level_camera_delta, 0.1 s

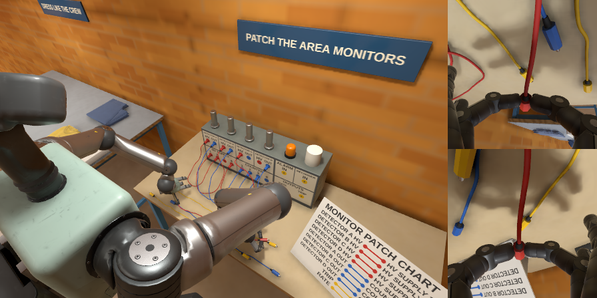R 72 1003 508, 57 82 4, -1 -4 100, 9, tips 0 -17 130, 23 79 145, 0 9 131, -23 77 145. L -356 1002 813, -14 82 56, -93 8 -35, 9, tips 0 17 129, 23 -83 143, 0 -9 131, -23 -77 145. Base. Camera 1071, -6 68 73, 100 9 0

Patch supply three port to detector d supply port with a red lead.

R494490520500490500492t500510495i500500500m500486492r500500501 L526484477499515502491t500491494i500501501m500513491r500500500 B500500500
